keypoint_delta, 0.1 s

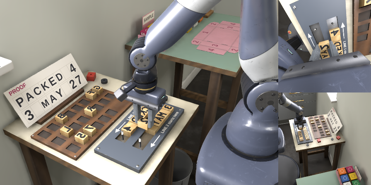R 9 548 642, 0 100 1, -86 -1 51, 33. Base. Camera 607, -1 57 82, 100 1 0

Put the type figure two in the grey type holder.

R510505488494500503508501495 B500500500
